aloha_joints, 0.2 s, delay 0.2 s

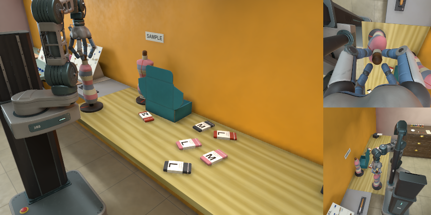R joints -58 -78 -9 103 1 85 83, -58 338 325, 0 0 -100, 60 80 0, 44, tips 0 -32 157, 31 0 157, 0 31 158, -31 0 157. Torso joints 576. Base. Camera 1216 -171 634, -69 58 -44, 65 76 -1
[-1.021, -1.359, -0.155, 1.804, 0.014, 1.492, 1.445, 0.28, 0.000, -0.032, 0.157, 0.031, 0.000, 0.157, 0.000, 0.031, 0.158, -0.031, 0.000, 0.157, 0.576, 0.000, 0.000, 0.000]

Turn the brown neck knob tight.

[-0.986, -1.390, -0.134, 1.783, -0.014, 1.490, 0.615, 0.27, 0.000, -0.032, 0.157, 0.032, 0.000, 0.157, 0.000, 0.031, 0.157, -0.031, 0.000, 0.157, 0.576, 0.000, 0.000, 0.000]
